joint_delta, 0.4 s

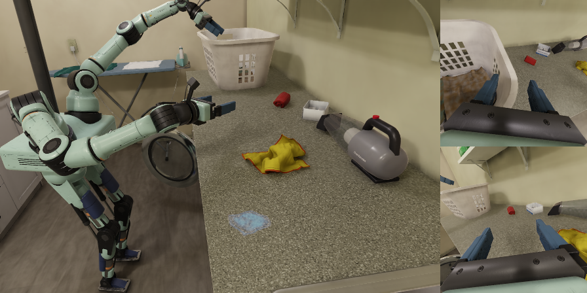R joints 51 84 104 75 130 -41 -55, 620 -176 1064, 62 78 -9, 78 -62 0, 92. L joints 48 37 71 43 141 -62 -27, 588 424 1220, 78 -18 -60, -23 -97 -1, 62. Torso joints 336. Camera 684 -1042 1365, -7 88 -47, 100 6 -4

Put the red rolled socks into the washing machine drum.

L537506507580501585525489
